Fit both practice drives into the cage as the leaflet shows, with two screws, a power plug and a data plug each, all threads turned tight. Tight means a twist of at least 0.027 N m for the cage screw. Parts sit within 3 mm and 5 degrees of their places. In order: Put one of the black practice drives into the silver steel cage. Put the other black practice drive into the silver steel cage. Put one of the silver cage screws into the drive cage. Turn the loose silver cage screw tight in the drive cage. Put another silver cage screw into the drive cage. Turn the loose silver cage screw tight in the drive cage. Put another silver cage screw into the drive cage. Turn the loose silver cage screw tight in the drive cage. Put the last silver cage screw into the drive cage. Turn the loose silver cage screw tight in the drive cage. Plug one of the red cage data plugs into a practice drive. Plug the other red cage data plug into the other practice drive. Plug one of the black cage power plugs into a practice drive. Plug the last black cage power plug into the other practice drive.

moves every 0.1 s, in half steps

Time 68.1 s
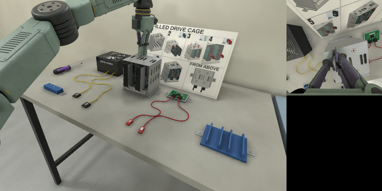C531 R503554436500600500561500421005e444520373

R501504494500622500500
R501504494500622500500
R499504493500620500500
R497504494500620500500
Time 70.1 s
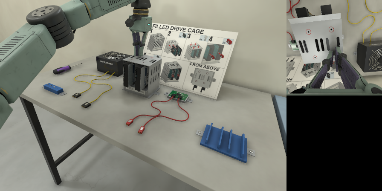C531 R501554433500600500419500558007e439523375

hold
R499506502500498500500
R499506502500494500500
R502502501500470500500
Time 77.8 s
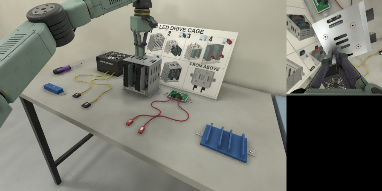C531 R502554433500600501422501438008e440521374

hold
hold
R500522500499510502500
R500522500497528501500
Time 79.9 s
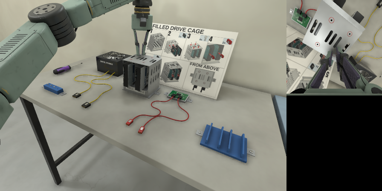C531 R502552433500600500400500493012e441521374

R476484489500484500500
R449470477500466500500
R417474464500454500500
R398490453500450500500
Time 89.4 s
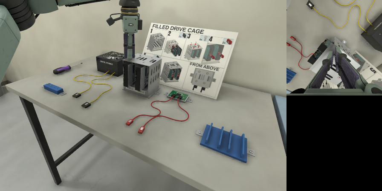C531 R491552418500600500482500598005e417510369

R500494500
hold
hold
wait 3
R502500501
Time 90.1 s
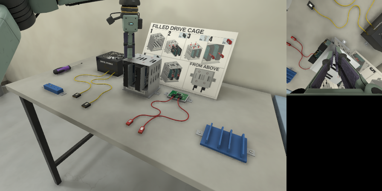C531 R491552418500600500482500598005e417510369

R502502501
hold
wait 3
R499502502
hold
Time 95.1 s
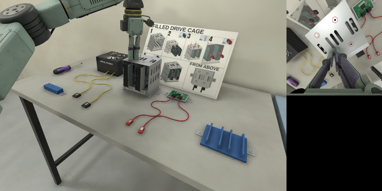C531 R494554419500600501529500404005e421522375

R501504494500616500500
R498504495497614501500e497506501
R498504495497616501500e494490494
R496504495500608500500
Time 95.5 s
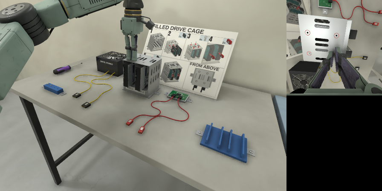C531 R494554417500600500450500413005e420522375

R497504496500590500500
R496504498499562502500
R498504499500530500500
R500504500500508500500
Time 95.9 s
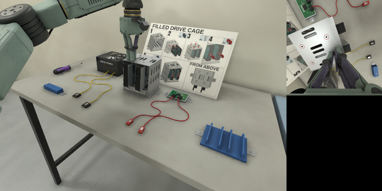C531 R494554417500600500423501437005e419523375

hold
hold
R499504502500500500506
hold
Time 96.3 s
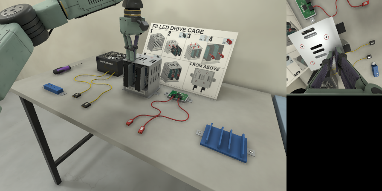C531 R494554417500600500422500437008e419523375

hold
hold
R500504500499484502500
R499500502499458502500
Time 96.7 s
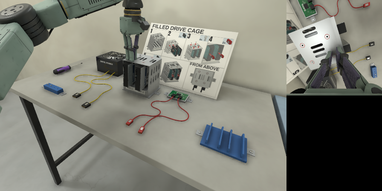C531 R494553417500600500427500432012e420522375

R503500504500428500500
R502498505500402500500
R502498505500390500500
R502500505500384500500
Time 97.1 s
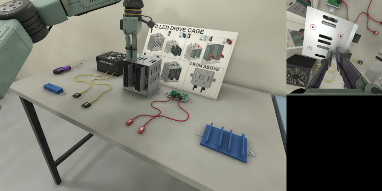C531 R494553418500600500488500401012e420520374

R501500507500386500500
R499500506500386500500
R497500505500386500500
R495500504500386500500
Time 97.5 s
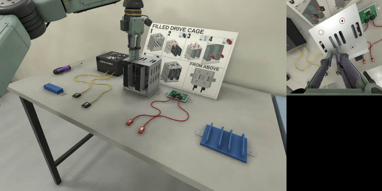C531 R494553419500600500564500423012e420517373

R494498506502384501500
R495500504500386500500
R495500502500384500500
R494500499500388500500
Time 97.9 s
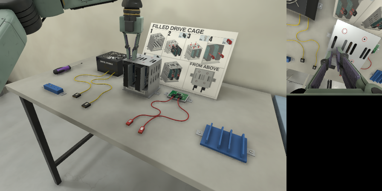C531 R493553420500600500600500495012e420513371

R494500499500386500500e493494496
R494500499500386500500
R495502497500384500500e492506502
R496500495500386500500e493504501
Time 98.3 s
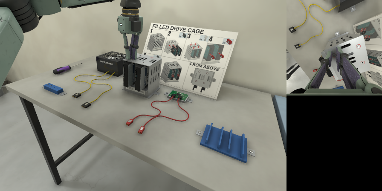C531 R491553419500600500573500569012e418511370

R496500495500386500500e493504501
R496500495500386500500e495502502
R498502495500396500500
R500506496500410500500
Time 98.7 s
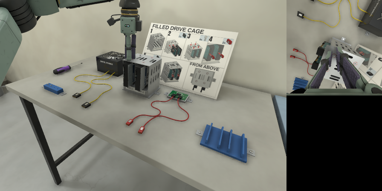C531 R491553418500600500504500600012e417512370

R500506496500438500500
R501506498500470500500
hold
hold
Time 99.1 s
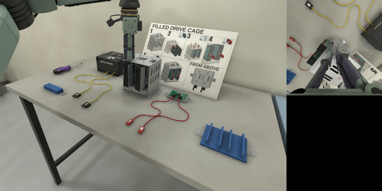C531 R491553418500600501483499599012e417510369

R503506499498502499495
hold
R503506499500502500495
hold
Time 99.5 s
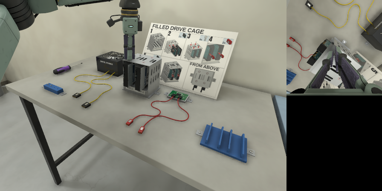C531 R491554418500600500484499599005e417510369

R502504501500506500500
R501504503498530499500
R501504503500558500500
R502504505500588500500
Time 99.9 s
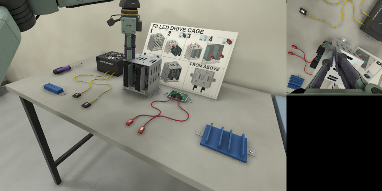C531 R491554418500600500510500599005e417511369

R502504505500606500500
R503504506500616500500
R504504505500616500500
R505504503500616500500
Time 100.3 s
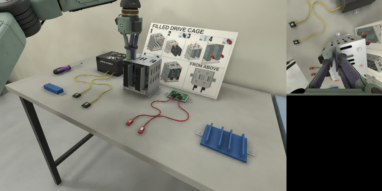C531 R491554420500600500578500562005e418515372

R505504503500618500500
R506504501500616500500
R506504501500618500500e509526512
R507504499500616500500
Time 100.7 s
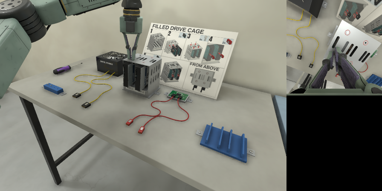C531 R493554420500600500599500486005e419519373

R506504497500616500500
R505504496500618500500
R505504496499618502500
R503504495499618502500
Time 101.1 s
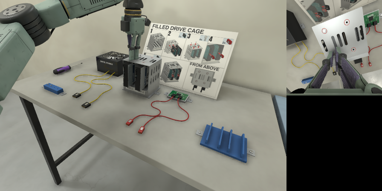C531 R494554419500600501557501418005e421522375

R501504494498616499500e497498501
R501504494498618499500
R499504493500618500500
R498504495499614502500e497506501
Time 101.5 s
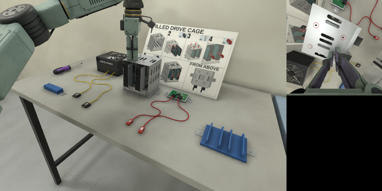C531 R494554418500600501479501402005e420523375

R497504494499612502500e494488494
R496504495500600500500
R496504498500580500500
R498504499497548501500
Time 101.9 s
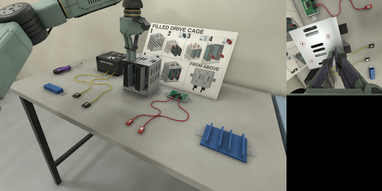C531 R494554417500600500425500434005e419522374

hold
R500504500500504500500
hold
hold
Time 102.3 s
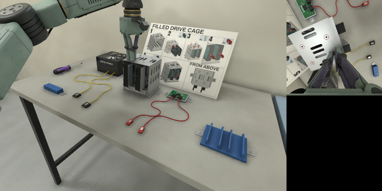C531 R494554417500600500422500437005e419522375

R499504502499500502506
hold
R500504500500500500500
hold
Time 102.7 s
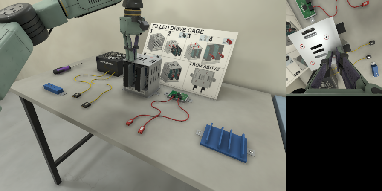C531 R494553417500600500423500437011e419522375

R500506500500496500500
R499502502500472500500
R501500503500442500500
R503500504500414500500
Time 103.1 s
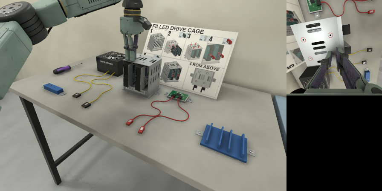C531 R494553417500600500442500418012e419521374

R504498505500398500500
R503498506500386500500
R501500507500384500500
R499500506500386500500
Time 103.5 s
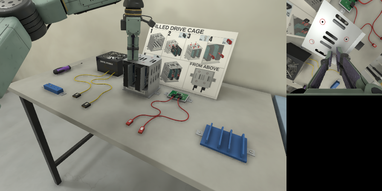C531 R494553418500600500518500402012e420518373

R499500506500386500500
R497500505500386500500
R495500504500388500500
R493500505500386500500
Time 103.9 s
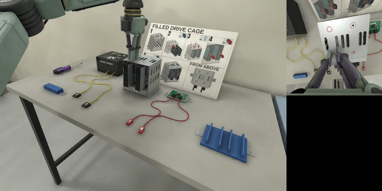C531 R493553419500600500584500446012e420514372

R494500503500386500500
R495500502500386500500
R494500499500388500500e494496499
R494500499502384501500
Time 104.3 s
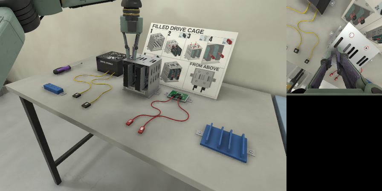C531 R492553420500600500597500524012e419511370

R494500499500384500500e493504501
R495498497500384500500e493504501
R496500495500386500500e493502501
R497502494500388500500e493504501
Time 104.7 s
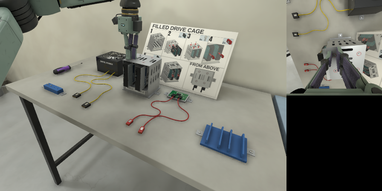C531 R491553419500600500548500588012e418511370

R498502495500392500500
R498504495500404500500
R500506496500422500500
R500506496500454500500
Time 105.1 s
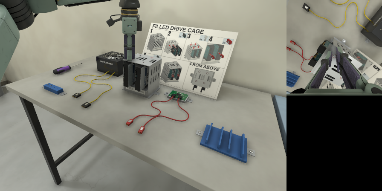C531 R491553418500600501487499599012e417510369

hold
R502506501
hold
R502506501498500499495
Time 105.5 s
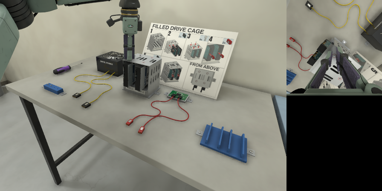C531 R491553418500600500484500599012e417509368

hold
hold
R503504499500502500500
R502504501500506500500
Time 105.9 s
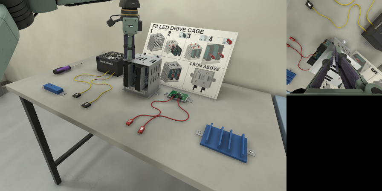C531 R491554418500600500483500599005e417509368

R501504503500530500500
R502504505500560500500
R502504505500588500500
R503504506500606500500
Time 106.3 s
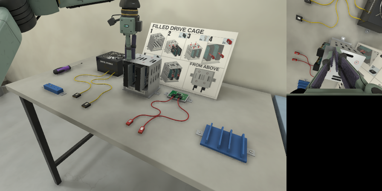C531 R491554419500600500528500596005e417511370

R503504506500614500500
R506504506500618500500
R507504504500618500500
R507504504500618500500
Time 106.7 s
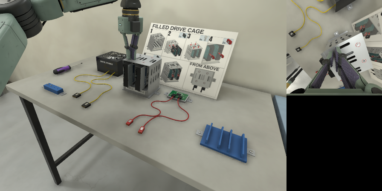C531 R492554420500600500589500545005e419516372

R506504501500618500500
R507504499500618500500
R505504498500618500500
R506504497500616500500e505526512
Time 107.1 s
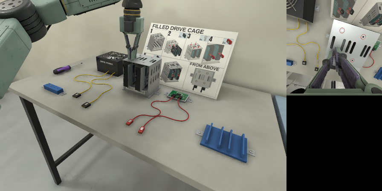C531 R493554420500600501594500466005e420519373

R505504496500616500500
R505504496497618501500
R503504495499618502500
R501504494500620500500e496496498
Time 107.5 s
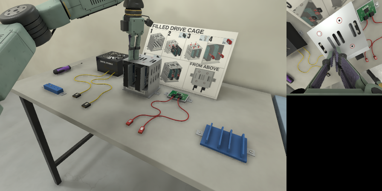C531 R494554419500600501540501408005e421523375

R499504493498618499500
R498504495497618501500
R497504494499618502500
R496504495500612500500e492496498
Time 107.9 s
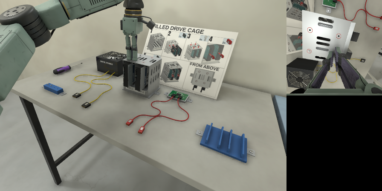C531 R494554417500600500459500409005e421523375

R496504495500598500500e489488494
R496504498500578500500
R497504501499546502500
R497504501500520500500
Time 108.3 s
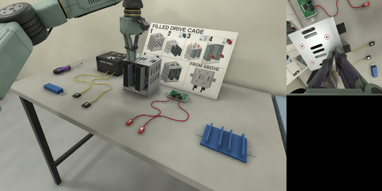C531 R494554417500600500423500436005e419522374

hold
hold
R499504502499500502506
hold
